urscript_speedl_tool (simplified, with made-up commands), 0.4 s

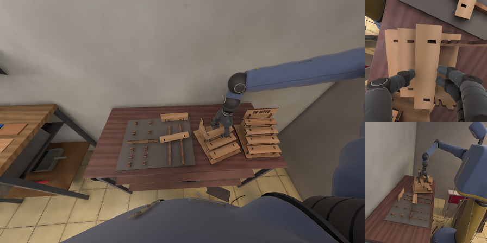R 237 665 452, 0 100 2, -38 -2 92, 48, tips 0 -36 176, 15 34 178, -15 34 178. Camera 794, 0 78 63, 100 0 0

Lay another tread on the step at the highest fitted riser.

speedl(in_tool([0.000, 0.000, 0.021, 0.00, 0.00, 0.00]), a=5)
rq_move(200)
set_thumb([0.000, 0.000, 0.000])
set_index([0.000, 0.000, 0.000])
set_middle([0.000, 0.000, 0.000])
